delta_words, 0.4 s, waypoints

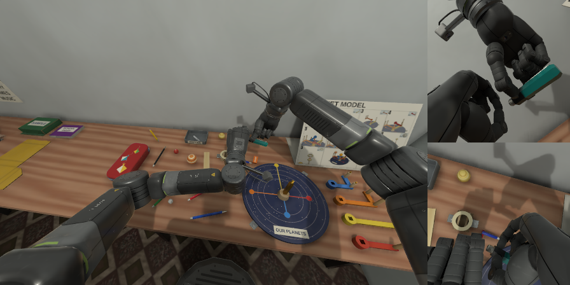R 143 399 408, -41 82 -39, 31 53 79, 4, tips 18 33 107, 19 59 109, 7 45 63, -10 43 56, -21 42 51. L 100 392 434, 6 57 82, -21 81 -55, 0, tips 18 -40 106, 20 -51 108, 6 -43 71, -10 -40 64, -21 -39 57. Head 9 38. Camera 554, -1 70 71, 100 2 0

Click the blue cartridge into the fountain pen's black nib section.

R right 60 up 10 near 10 tipaway 9 ccw 2 tipright 7 close 4t502524483i505477481m500500500r500500500l500500500 L left 20 away 5 tipnear 7 ccw 1 tipleft 4 open 7t500510501i498486500m500500501r500500502l500500502
